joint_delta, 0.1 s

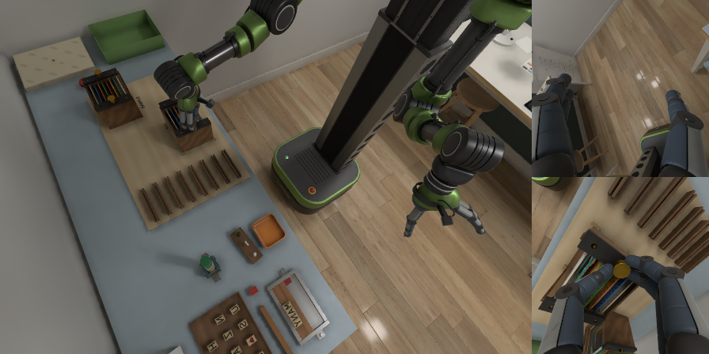R joints -8 44 41 -20 -110 -39, 677 -164 152, 11 10 -99, 71 69 15, 16, tips 0 -17 145, 12 15 146, -12 16 147. L joints 38 0 133 0 -110 91, 336 535 319, -18 68 -71, 67 -45 -59, 126, tips 0 75 145, 12 -74 147, -12 -74 147. Torso joints 751. Base. Camera 828 388 917, -30 -30 -91, -83 55 9

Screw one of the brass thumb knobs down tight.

R521526451686457868485t500510496i500493497m500491497 B500500500
